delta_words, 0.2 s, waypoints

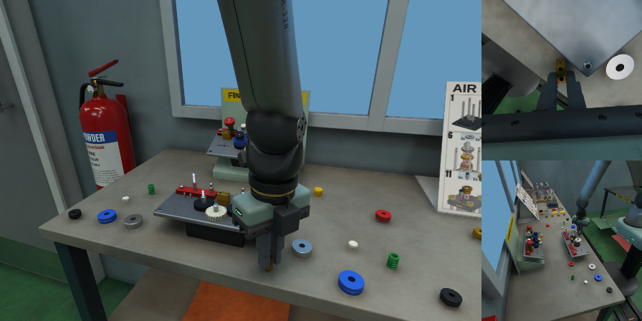R 43 315 337, 0 100 0, 87 0 50, 12. Base. Camera 345, 0 39 92, 100 1 0

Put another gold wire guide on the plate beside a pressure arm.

R up 4 close 5 B500500500
